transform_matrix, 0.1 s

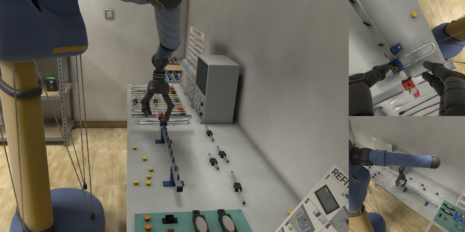R 331 -511 123, -2 0 -100, -36 93 0, 82, tips 0 -54 177, 15 50 178, -15 50 178. Base. Camera -588 -1599 676, 64 67 -37, 74 -67 6
matrix: -0.931 -0.363 -0.017 0.331 -0.363 0.932 -0.001 -0.511 0.016 0.005 -1.000 0.123; gripper: 0.082; thumb: 0.000 -0.054 0.177; index: 0.015 0.050 0.178; middle: -0.015 0.050 0.178
base: 0.000 0.000 0.000

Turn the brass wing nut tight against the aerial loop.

matrix: -0.932 -0.361 -0.018 0.325 -0.361 0.932 0.000 -0.510 0.017 0.006 -1.000 0.123; gripper: 0.079; thumb: 0.000 -0.052 0.177; index: 0.015 0.051 0.178
